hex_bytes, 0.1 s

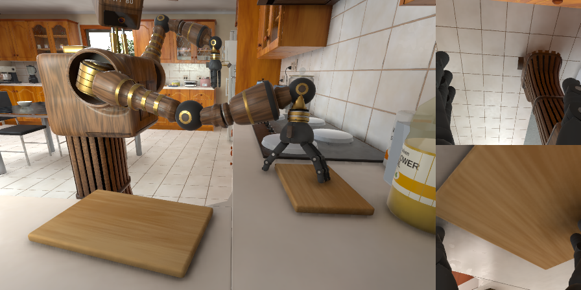R 220 273 578, -7 96 -26, 78 -11 -62, 126, tips 0 -85 139, 23 87 139, 0 86 139, -23 83 141. L -16 75 1379, 0 100 0, -7 0 -100, 126, tips 0 76 145, 23 -74 147, 0 -74 147, -23 -74 147. Camera 1195, 0 31 95, 100 -2 0

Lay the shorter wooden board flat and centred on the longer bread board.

8008008008008008000008008008008007EE80A800800800800800800801800800800800800000800800800800800800800800800800800800
